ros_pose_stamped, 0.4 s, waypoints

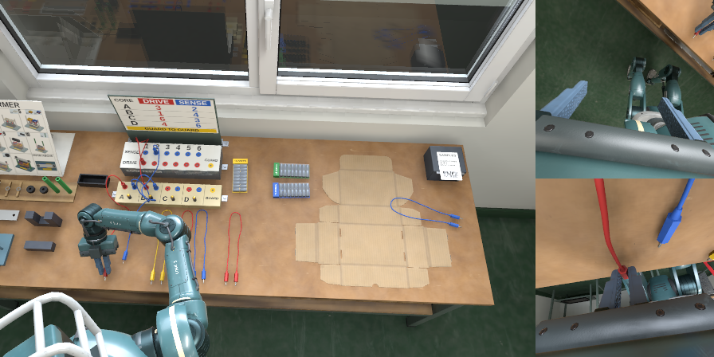R 401 12 789, -60 16 -78, -26 -97 0, 13. L 226 271 1116, 0 0 -100, 0 -100 0, 110. Base. Camera -117 -360 2196, 42 -16 -89, -34 -94 1
right_pose: {position: {x: 0.4007, y: 0.0118, z: 0.7885}, orientation: {x: -0.936, y: 0.123, z: 0.328, w: 0.042}}
right_gripper: {position: 0.0126}
left_pose: {position: {x: 0.2260, y: 0.2710, z: 1.1159}, orientation: {x: 1.000, y: 0.000, z: 0.000, w: 0.000}}
left_gripper: {position: 0.1100}
base: {forward: 0.0000, left: 0.0000, turn_left: 0.000}

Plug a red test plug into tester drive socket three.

right_pose: {position: {x: 0.4595, y: -0.0392, z: 0.8707}, orientation: {x: -0.981, y: 0.146, z: 0.127, w: 0.009}}
right_gripper: {position: 0.0000}
left_pose: {position: {x: 0.2256, y: 0.2708, z: 1.1162}, orientation: {x: 1.000, y: 0.000, z: 0.000, w: 0.000}}
base: {forward: 0.0001, left: 0.0000, turn_left: 0.000}
